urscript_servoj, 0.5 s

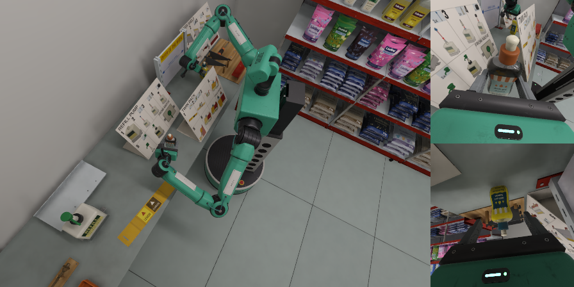R joints 117 41 -130 114 -80 105 -1, 462 -341 979, -29 -61 -74, 90 -43 0, 95. L joints 15 57 2 111 -59 84 -57, 483 308 1035, 5 -91 -42, -100 -5 -1, 63. Torso joints 611. Base. Camera 249 804 2143, -1 -44 -90, -98 -19 10
servoj([2.0363, 0.7231, -2.2672, 1.9948, -1.3983, 1.8407, -0.0162]) # right
rq_move(35) # right
servoj([0.2639, 0.9882, 0.0285, 1.9367, -1.0218, 1.4616, -0.9921]) # left
rq_move(108) # left
set_torso([0.611])
set_base([0.000, 0.000, 0.0000])

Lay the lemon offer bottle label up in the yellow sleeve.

servoj([1.9869, 0.7977, -2.3470, 2.0532, -1.5232, 1.7589, -0.0134]) # right
servoj([0.2629, 0.9878, 0.0292, 1.9362, -1.0212, 1.4615, -0.9930]) # left
rq_move(116) # left
